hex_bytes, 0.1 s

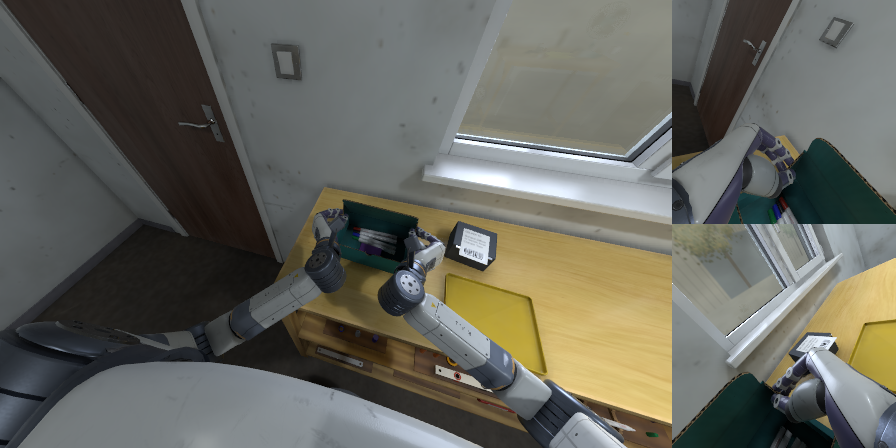R 222 477 384, -5 33 94, 100 0 6, 0, tips 18 37 124, 23 51 126, 7 51 125, -10 43 56, -22 42 51. L 18 480 451, 60 34 72, 77 0 -64, 0, tips 17 -38 124, 23 -55 126, 6 -52 125, -10 -43 56, -22 -42 51. Base. Camera 629, 0 75 66, 100 0 0

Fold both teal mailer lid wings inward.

77C7EA7E67FD8347FDFEE80080080080080080080080080080080080080080080077C8177E7800835803FFF800800800800800800800800800800800800800800800800800800
